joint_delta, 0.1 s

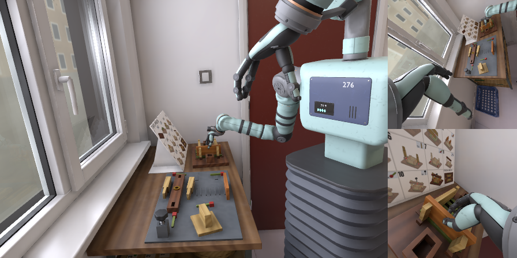R joints -19 20 49 107 30 -86 92, 166 -679 91, 29 -11 -95, -22 -97 4, 6, tips 16 29 104, 19 50 104, 3 47 100. L joints 102 68 -68 91 147 -85 4, 479 139 494, 0 0 -100, -34 94 0, 81, tips 13 10 103, 18 -89 104, 3 -90 105. Torso joints 317. Base. Camera 772 461 557, -40 -88 -27, -90 43 -8

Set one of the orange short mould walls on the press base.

R499498497494493511498494t500516494i498491496m501494497 B500500500
